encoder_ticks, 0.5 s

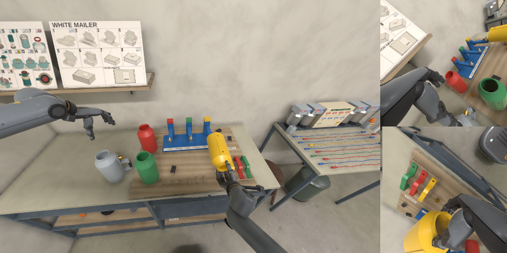R joints -22 33 -33 117 -28 -40 -119, 483 -220 186, 100 -1 1, 1 8 -100, 59, tips 17 9 124, 27 83 125, 6 87 125, -16 80 121. L joints 62 97 -65 112 96 -44 6, 591 346 405, 0 0 -100, -90 43 0, 87, tips 17 5 124, 28 -99 125, 6 -99 125, -17 -99 121. Torso joints 851. Base. Head -5 41. Camera 134 -7 793, 75 -6 -66, -9 -100 0
1803,2421,1670,3380,1731,1595,694,59,17,9,124,27,83,125,6,87,125,-16,80,121,2754,3149,1314,3318,3137,1547,2121,87,17,5,124,28,-99,125,6,-99,125,-17,-99,121,851,0,0,2048,1992,2518

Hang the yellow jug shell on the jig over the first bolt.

1793,2363,1666,3299,1622,1642,721,45,24,66,102,24,47,116,6,65,121,-16,72,120,2755,3151,1313,3319,3138,1548,2121,88,17,6,123,28,-99,124,6,-98,125,-17,-99,121,851,0,0,2048,1993,2518
